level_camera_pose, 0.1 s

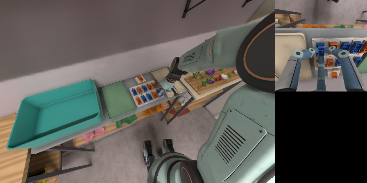R 169 545 367, -14 99 7, -98 -15 10, 19, tips 0 -17 147, 15 9 146, -15 9 146. Camera 592, 0 83 56, 100 0 0
R542636342486599507402485510019t500500500i500500500m500500500

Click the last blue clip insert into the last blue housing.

R542637342485599507402484511004t500505498i494495497m505497498
